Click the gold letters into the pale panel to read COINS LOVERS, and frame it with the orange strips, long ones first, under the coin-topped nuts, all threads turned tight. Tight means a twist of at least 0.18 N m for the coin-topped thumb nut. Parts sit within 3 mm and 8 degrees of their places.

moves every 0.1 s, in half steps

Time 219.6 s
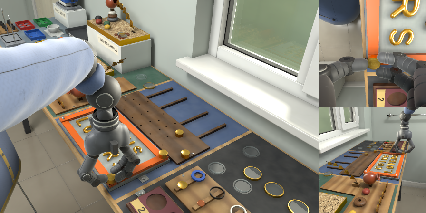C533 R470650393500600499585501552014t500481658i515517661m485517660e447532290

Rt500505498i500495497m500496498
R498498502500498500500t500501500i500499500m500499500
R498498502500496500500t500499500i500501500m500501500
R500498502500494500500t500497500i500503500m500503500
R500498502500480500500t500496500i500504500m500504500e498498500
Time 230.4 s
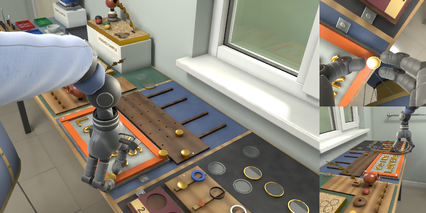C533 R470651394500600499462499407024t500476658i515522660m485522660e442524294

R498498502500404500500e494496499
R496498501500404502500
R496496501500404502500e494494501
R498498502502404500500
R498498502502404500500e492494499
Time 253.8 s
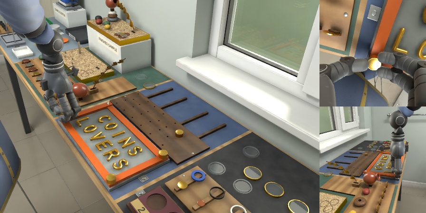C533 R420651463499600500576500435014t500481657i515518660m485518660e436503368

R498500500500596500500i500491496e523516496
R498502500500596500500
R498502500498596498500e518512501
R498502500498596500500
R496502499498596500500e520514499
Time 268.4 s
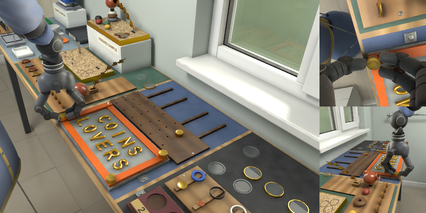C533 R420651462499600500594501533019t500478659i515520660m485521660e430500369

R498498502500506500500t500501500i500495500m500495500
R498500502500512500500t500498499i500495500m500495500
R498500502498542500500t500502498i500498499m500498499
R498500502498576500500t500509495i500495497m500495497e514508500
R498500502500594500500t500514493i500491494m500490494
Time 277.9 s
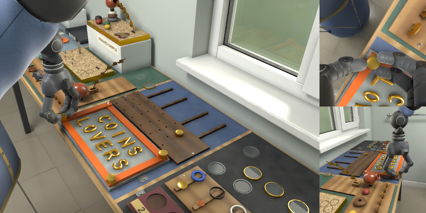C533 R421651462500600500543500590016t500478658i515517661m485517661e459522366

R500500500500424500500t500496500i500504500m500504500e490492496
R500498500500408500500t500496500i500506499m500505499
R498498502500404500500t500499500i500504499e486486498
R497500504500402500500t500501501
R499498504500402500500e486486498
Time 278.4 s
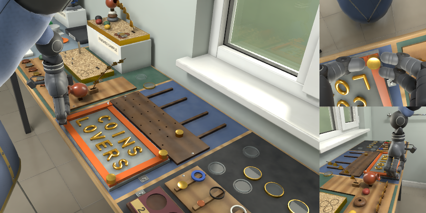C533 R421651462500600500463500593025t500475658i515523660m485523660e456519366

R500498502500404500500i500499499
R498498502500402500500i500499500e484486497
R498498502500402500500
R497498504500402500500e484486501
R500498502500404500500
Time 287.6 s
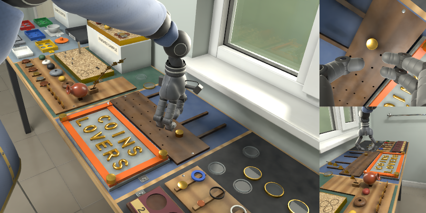C533 R512644449499600501455501411029t500474658i515525660m485525660e452515360

R535522496498478498500e536532500
R512524498
R500514502
R497502504500500498500
hold
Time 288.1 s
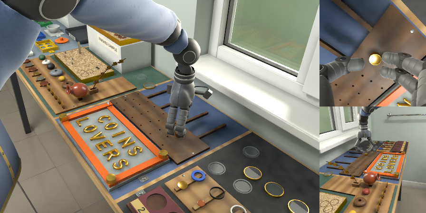C533 R519649448500600501468501405029t500474658i515525660m485525660e457519360

hold
R496510499500502498500
R494520497
R494524497
R498520500
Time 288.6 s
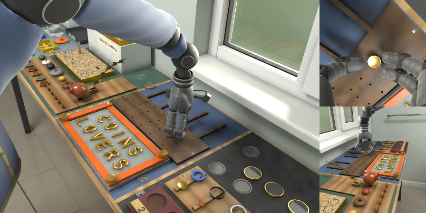C533 R519652447501600501467501406029t500474658i515525660m485525660e459521359

R498512502
hold
hold
hold
hold
Rt500504500i500496500m500496500
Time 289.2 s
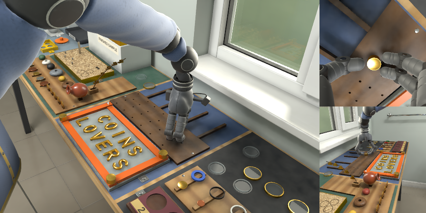C533 R519655447501600501467501406029t500474658i515525660m485525660e460522359

Rt500505500i500495500m500495500
Ri500495500m500495500
Rt500503500i500495500m500495500
Rt500502500i500495500m500495500
Rt500499500i500499500m500495500
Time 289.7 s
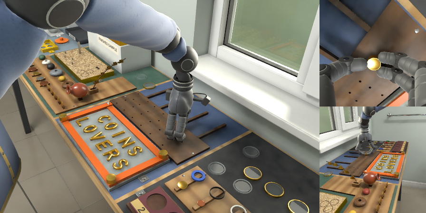C533 R519655447501600501467501406017t500479659i515519660m485519660e460522359

Rt500500499i500499499m500499499
Rt500505497i500496498m500497498
Rt500509495i500493496m500495496
Rt500507497i500495498m500496498
R498494502t500507498i500494498m500494498
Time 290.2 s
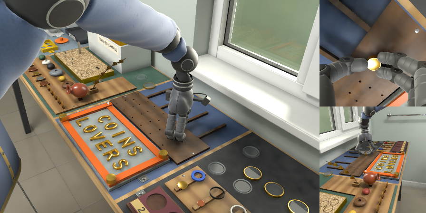C533 R519655447501600501467501406015t500480657i515518659m485517660e460522359

R498480502
R493462505500496500500m500493497
R475448516500480500500t500506497i500493497
R452444531500460500500t500507497
R427462547500440500500m500492496
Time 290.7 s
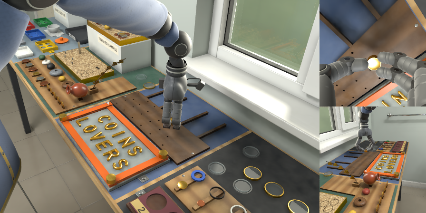C533 R512644452501600501487502401015t500480658i515518660m485517660e453516360

R414486555498426500500t500508496i500492496e455466541
R409498558498420500500t500509496i500491496m500491495e453470549
R407498562500418500500e456472547
R407498560500418500500
R407498558500420502500
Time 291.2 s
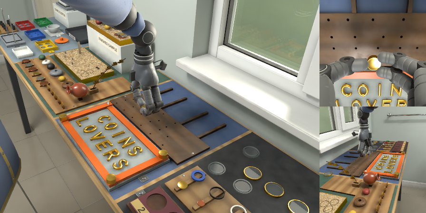C533 R487644467501600500559500419014t500481658i515517660m485517660e440506372

R407498558500420502500
R407498560500418502500e471490538
R407500560500418502500e482498534
R409500558500422502500e476494537
R419502551500430502500e469492540
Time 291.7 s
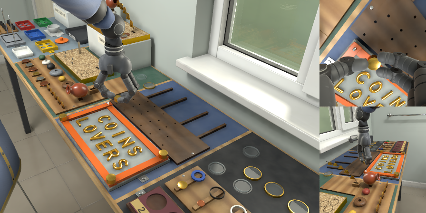C533 R463644482500600499598500481014t500481658i515517660m485517660e430503384

R432508544502442502500e473494538
R457518527502462502500e492502527
R482522511502484502500
R495516503502496500500
hold
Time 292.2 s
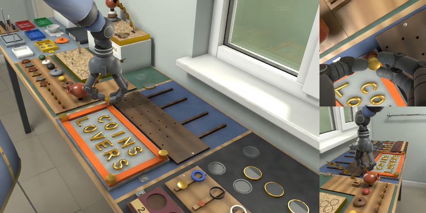C533 R455649487500600500600500505014t500481658i515517660m485517660e426503391

R498496500500500500500
R498496500
hold
hold
R498504498
R498508498
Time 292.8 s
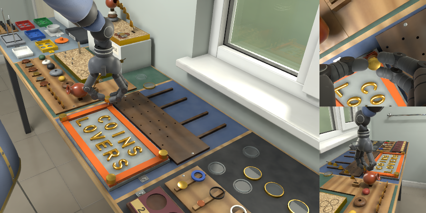C533 R455649487499600500600501505014t500481658i515517660m485517660e426503391

R498510498
R498510500
hold
hold
R498500500
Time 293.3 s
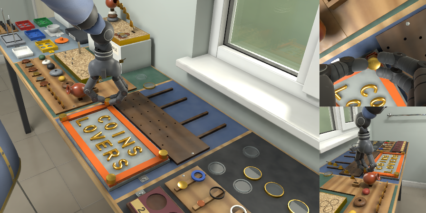C533 R455651487500600500600500505014t500480658i515517660m485517660e427503391

hold
R498500500500508500500
R498500500500542500500
R498500502500580500500
R498502502500600502500e547524485
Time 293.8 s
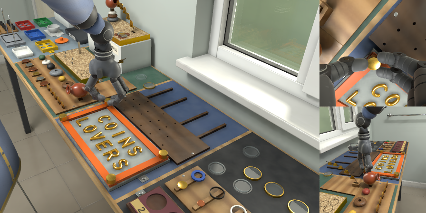C533 R455651487500600500594500466014t500480658i515517660m485517660e432505390

R498502500500604502500
R498502500498604500500
R498502500498602500500
R498502500500604500500
R498502500500604500500t500508497i500491495m500491495e547532487
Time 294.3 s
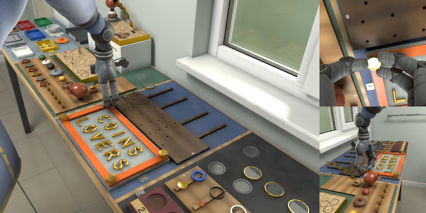C533 R455651487500600500526500403014t500480658i515517660m485517660e444512386

R498502500500602500500
R498502500500602500500e542532491
R498502500500604502500
R498502500500604500500e540534492
R498502500498602500500
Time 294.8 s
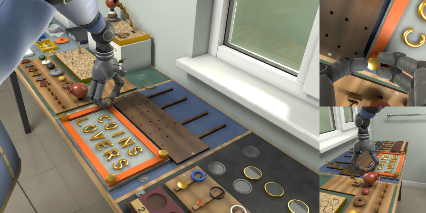C533 R456651487500600500436500423015t500480658i515517660m485517660e454520383

R496502499498604500500
R496502499500604500500e537536494
R498502500500602500500
R496502499498602500500e533534497
R496502499498602500500
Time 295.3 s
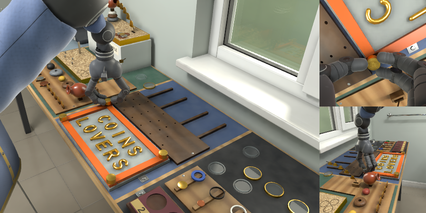C533 R456651487499600500400500508015t500479658i515516659m485517659e463529381

R496502499498600500500e531532497
R498502500500598500500
R498502500500598500500e527532496
R496502499498598500500
R496502499498600500500
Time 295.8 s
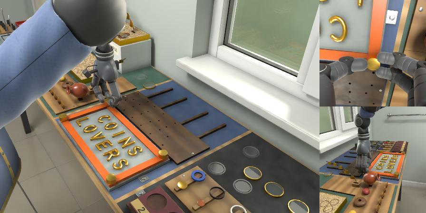C533 R456651487499600500445500584015t500479658i515516659m485517659e470536380

R498502500498600500500e524532500
R498502500498598500500
R496502499498598500500
R496502499498598500500e522530500
R498502500498586500500
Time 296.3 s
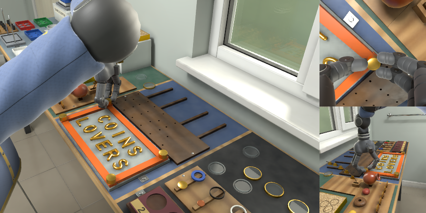C533 R455651487499600500532500595015t500480658i515517659m485517659e476544380

R498502500500550500500
R498502500500518500500
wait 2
R498498502500500500500
hold
Rt500509496
hold
Rt500507497i500494497m500493497
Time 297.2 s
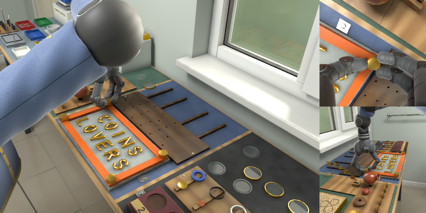C533 R455651487499600500545500589015t500480658i515517660m485517660e477546380

R498500500500498500500t500502499i500498499m500498499e496492499
R498502500498496500500t500499500i500501500m500501500e488482500
R498502500498496500500t500498500i500502500m500502500e486480502
R498502500500490500500t500496500i500503500m500503500e486480498
R500500500500458500500m500503500e484476497
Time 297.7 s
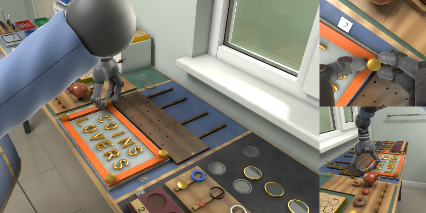C533 R455652487499600500538501593021t500476658i515520660m485520660e474541381

R500498500500422500500i500502500
R500496502500406500500t500500501i500502500m500502500e480474499
R500496502502402500500t500501500
R498496502502400500500e478472498
R500498500500400500500
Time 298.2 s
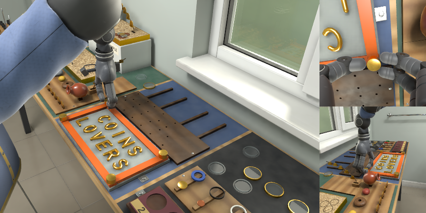C533 R455651487499600500451500587023t500476659i515522660m485522660e468534381

R500496502500404500500
R500496502502410500500e492490499
R498496502502410500500
R498498502500406500500
R498498502500402500500e470472507
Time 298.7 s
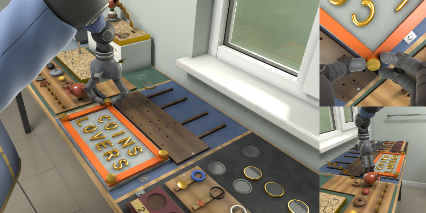C533 R456651487499600500402499518023t500476658i515522660m485522660e463528381

R497498504500402500500
R498498502502400500500
R498498502502400500500e469472505
R498498502500400500500
R496498501500402500500
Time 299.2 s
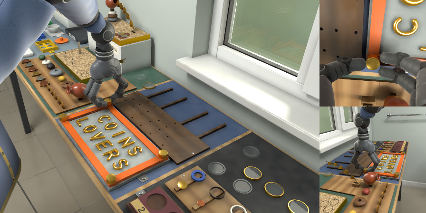C533 R455651487499600499421499439023t500476658i515522660m485522660e454520383

R498498502502400500500e466472507
R498498500502400500500
R496496499502400500500
R496498499500400500500e464474510
R498498502500402500500
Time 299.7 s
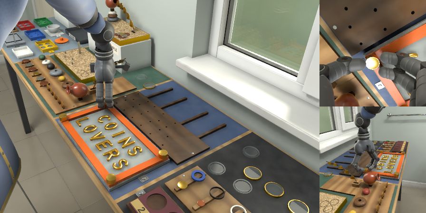C533 R455651487499600499503499400024t500476658i515522660m485522660e444512386

R498498502502400500500e459474514
R498498500502396500500
R498498498502396500500
R498498500500396500500
R498498500500396500500e454480521
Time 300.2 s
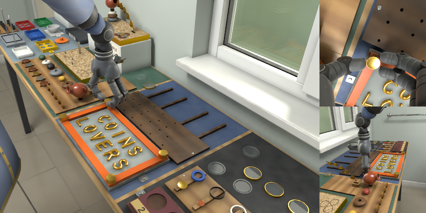C533 R455651487499600499589500454023t500476658i515522660m485522660e432505390

R498498500502398500500
R500496500502430500500
R500498500500472500500
hold
hold
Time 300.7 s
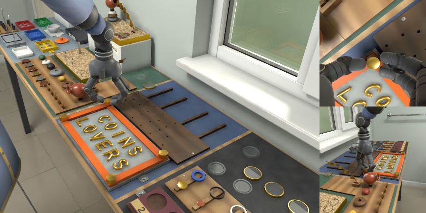C533 R455651487499600500600501494023t500476658i515522660m485522660e425503393

R498498502500502500500t500503500i500498500m500498500
R498498502500504500500t500505500i500495500m500495500e520508491
R498498502500506500500t500505500e531512487
R500498500500512500500t500499500i500495500m500495500e531514487
R500498502500544500500i500501500m500495500
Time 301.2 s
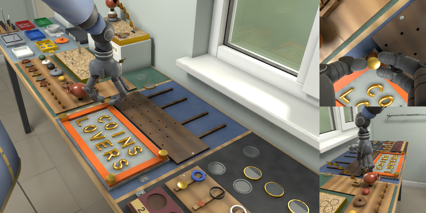C533 R455651487499600500599501484017t500478659i515518660m485517660e430504390

R497500504500580500500t500503498i500498499m500498499
R497500504500600500500t500509496i500495497m500496497
R497500504498604500500t500511495i500492496m500493496e544526489
R498500502498602500500
R498500502498600500500t500510496i500491497m500491496
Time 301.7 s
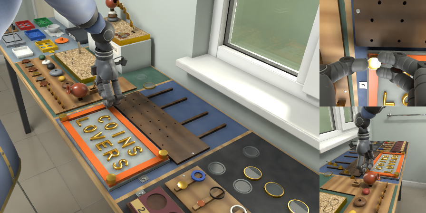C533 R455651487499600500555501416014t500481657i515518660m485517660e442511386

R498500502498600500500i500491496e540528490
R498500500498600500500m500491495
R498502500498600500500
R498502500500600500500e540530492
R496502499500600500500
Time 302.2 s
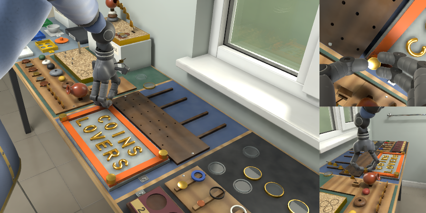C533 R456651487499600500465500406014t500481658i515517660m485517660e452519383

R496502499498600500500
R496502499498600500500
R496502499498600500500e531530497
R496502499498600500500
R496502499498598500500
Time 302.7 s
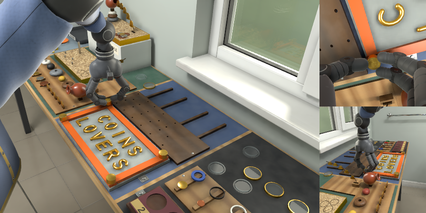C533 R456651487500600500402500482014t500481658i515517660m485517660e461527382

R496502499500598500500e531532497
R496502501500596500500e514516498
R496502501498592500500
R496502501498590500500e520524499
R496502501500594500500
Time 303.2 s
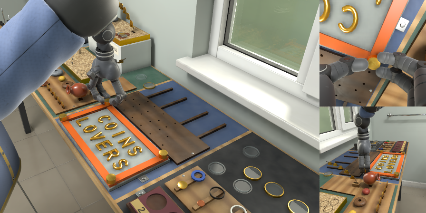C533 R456651487499600500418500558014t500481658i515517660m485517660e467532381

R496502501500598500500
R496502501498600500500e524532500
R496502501498600500500
R496502501498598500500e522530502
R496502501500596500500
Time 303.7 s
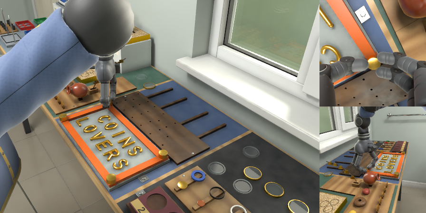C533 R455651487499600500506500600014t500481658i515517660m485517660e473541380

R496502501500596500500
R496502501498596500500e520528501
R498502502498584500500
R498502502498548500500
hold
